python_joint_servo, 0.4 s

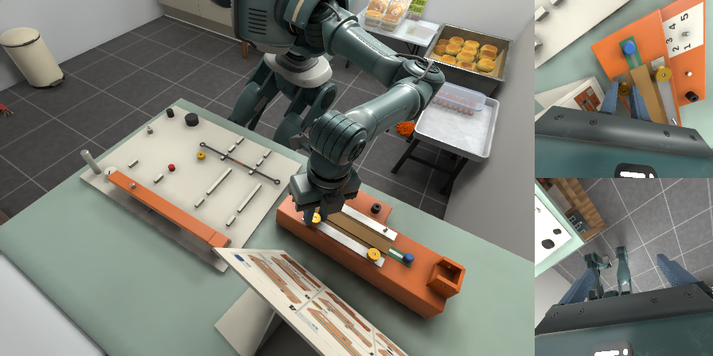R joints 147 48 -115 109 -50 98 -125, 357 -214 268, 0 0 -100, 0 -100 0, 110. L joints 67 85 -56 83 -95 101 64, 389 576 84, 0 2 -100, -92 39 0, 21. Torso joints 248. Base. Camera 649 726 561, -41 -46 -79, -77 64 2
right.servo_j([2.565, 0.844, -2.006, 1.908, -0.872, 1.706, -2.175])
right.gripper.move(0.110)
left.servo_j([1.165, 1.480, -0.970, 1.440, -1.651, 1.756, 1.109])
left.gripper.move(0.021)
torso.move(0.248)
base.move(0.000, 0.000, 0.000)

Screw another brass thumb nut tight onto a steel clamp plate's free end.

right.servo_j([2.562, 0.847, -2.009, 1.914, -0.876, 1.701, -2.174])
left.servo_j([1.166, 1.473, -0.975, 1.433, -1.654, 1.757, 0.186])
left.gripper.move(0.000)
torso.move(0.251)
